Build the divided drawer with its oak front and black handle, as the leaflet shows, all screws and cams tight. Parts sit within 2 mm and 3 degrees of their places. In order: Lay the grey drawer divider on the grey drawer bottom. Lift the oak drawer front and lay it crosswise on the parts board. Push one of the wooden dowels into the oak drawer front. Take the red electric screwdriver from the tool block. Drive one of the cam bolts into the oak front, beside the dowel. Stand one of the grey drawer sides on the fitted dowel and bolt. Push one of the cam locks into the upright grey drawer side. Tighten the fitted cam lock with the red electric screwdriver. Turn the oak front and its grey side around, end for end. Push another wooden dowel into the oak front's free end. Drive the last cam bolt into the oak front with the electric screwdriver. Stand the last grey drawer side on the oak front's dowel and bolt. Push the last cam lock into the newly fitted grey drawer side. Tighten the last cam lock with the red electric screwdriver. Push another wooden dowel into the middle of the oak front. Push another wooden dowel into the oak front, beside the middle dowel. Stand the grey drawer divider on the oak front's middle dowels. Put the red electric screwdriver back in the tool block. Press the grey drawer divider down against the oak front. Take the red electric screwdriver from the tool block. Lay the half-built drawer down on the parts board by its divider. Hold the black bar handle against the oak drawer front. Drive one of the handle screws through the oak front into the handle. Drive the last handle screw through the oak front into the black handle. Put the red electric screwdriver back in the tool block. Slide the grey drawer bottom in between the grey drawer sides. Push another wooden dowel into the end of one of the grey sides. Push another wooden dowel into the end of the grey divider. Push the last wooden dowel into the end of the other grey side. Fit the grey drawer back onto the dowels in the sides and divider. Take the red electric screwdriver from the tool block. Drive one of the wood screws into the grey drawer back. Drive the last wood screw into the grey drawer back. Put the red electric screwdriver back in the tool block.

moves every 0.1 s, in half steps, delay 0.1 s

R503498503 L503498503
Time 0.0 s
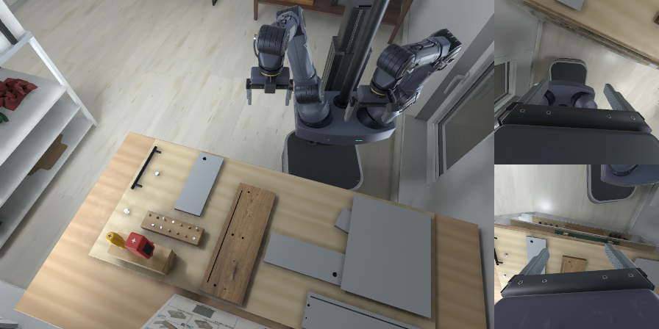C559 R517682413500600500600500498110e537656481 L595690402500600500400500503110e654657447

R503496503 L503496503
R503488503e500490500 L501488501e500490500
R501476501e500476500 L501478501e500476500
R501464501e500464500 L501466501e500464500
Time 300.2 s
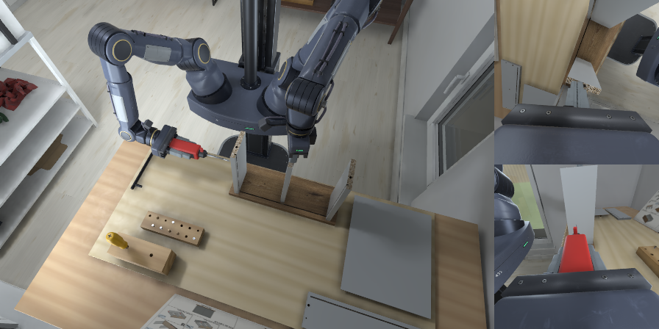C559 R451718389594517471471498404042e406632423 L532678357500600493503507600000e569604429

hold
hold
hold
L503510511506500500500
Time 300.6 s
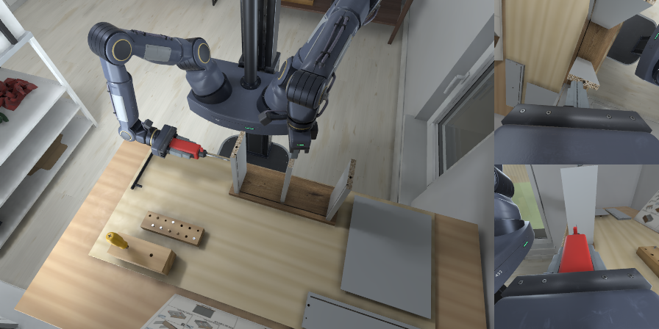C559 R451718390594517471471498404042e406632423 L532674357500600492503508600000e570604430

L505520521510500501500
L504524522511500502500
L504522517509500502500
L502520510
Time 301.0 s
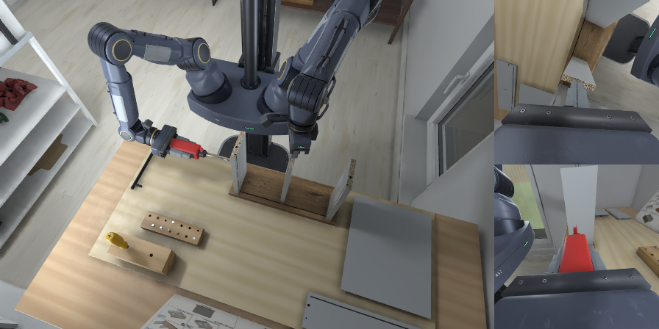C559 R451718390594517471471498404042e406632423 L533678360500600497503503600000e570604429

L500518506
L500516503
L501516501
hold
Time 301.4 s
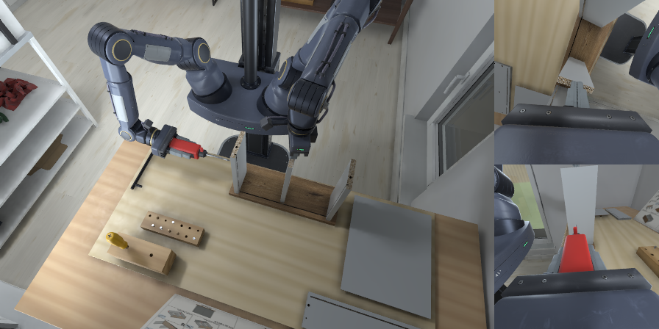C559 R451718390594517471471498404042e406632423 L533681361499600499503501600000e569604429

hold
L500522503
L500528503
R501498501
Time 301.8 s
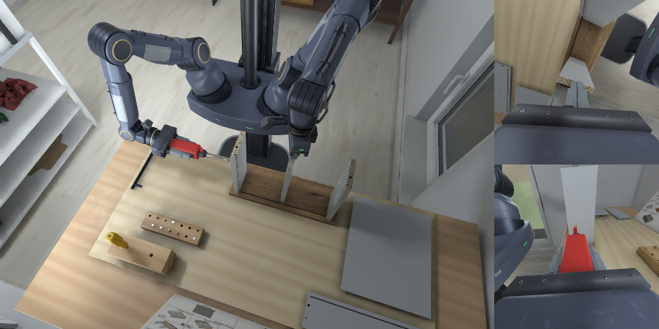C559 R451718390594517471471498404042e406632422 L533681360499600499503501600000e569604428

hold
hold
hold
L503530503
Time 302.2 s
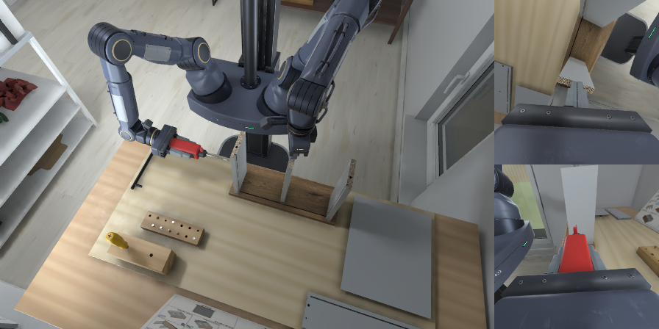C559 R451718390594517471471498404042e406632422 L533681360500600499503501600000e569604428

L503534503
L501538501
hold
L503538503503500500500
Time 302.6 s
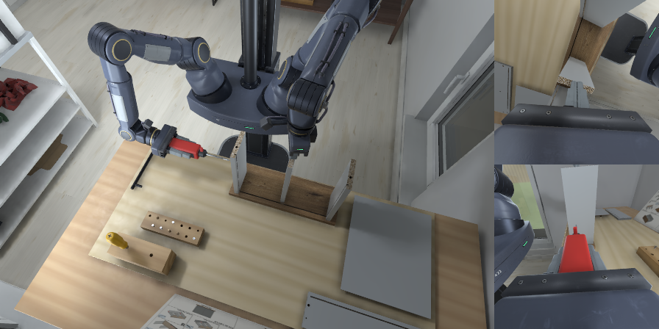C559 R451718390594517471471498404042e406632422 L533681360500600498503502600000e569604428

hold
hold
L502542504
L503544503
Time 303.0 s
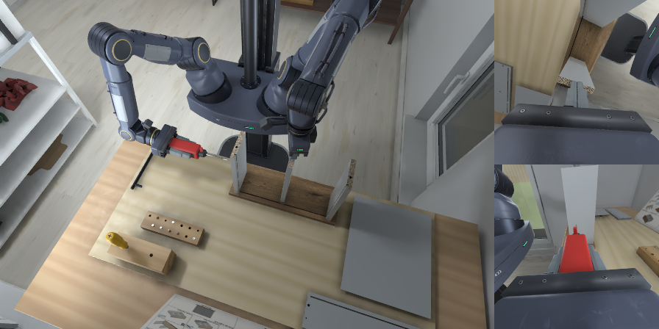C559 R451718390594517471471498404042e406632422 L533681360500600499503501600000e569604428

L501500499500500500500
hold
hold
hold
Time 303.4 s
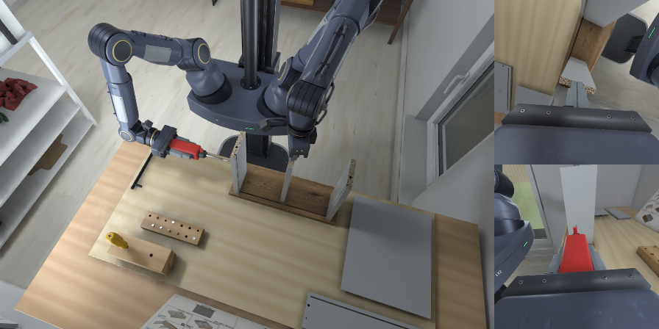C559 R451718389594517471471498404042e406632423 L533681360500600499502501600000e569605428

L503500505
hold
L502490504499502499500
L502474504498504496500
